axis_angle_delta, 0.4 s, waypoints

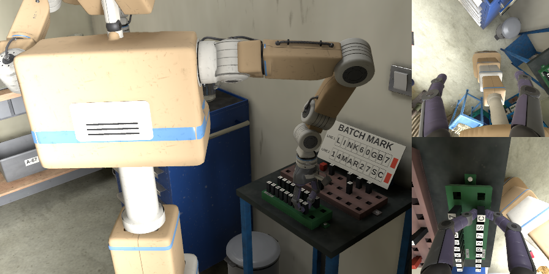R 91 -481 52, 0 0 -100, -64 77 0, 8, tips 0 -11 145, 0 13 146. L 397 99 388, 0 0 -100, 0 -100 0, 126, tips 0 75 146, 0 -74 147. Base. Camera -1059 -342 859, 89 11 -44, 9 -99 -8

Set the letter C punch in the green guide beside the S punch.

right position: 0.0 -0.1 0.1; gripper: 1.2; thumb: 0.0 -0.3 0.0; index: 0.0 0.3 0.0
left position: 0.0 0.0 0.0; rotation: -0.29 0.96 -0.04 0.1
base: 0.0 0.0 0.0
